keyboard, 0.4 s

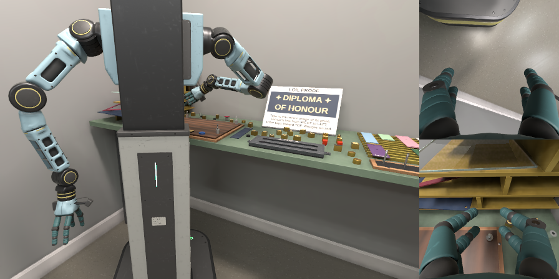R -137 159 1320, -74 55 39, 47 0 88, 35, tips 18 -26 131, 19 25 131, -19 25 131, -19 -25 131. L -534 594 701, 2 98 -19, 13 -19 -97, 112, tips 19 66 131, 19 -66 131, -19 -66 131, -19 66 131. Base. Camera 1074, 0 29 96, 100 -2 0

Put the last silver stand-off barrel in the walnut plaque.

R> d14 f1 w32 e11 x18 thumb 0 5 -1 index 0 -7 -2 middle 0 -7 -2 ring 0 7 -2
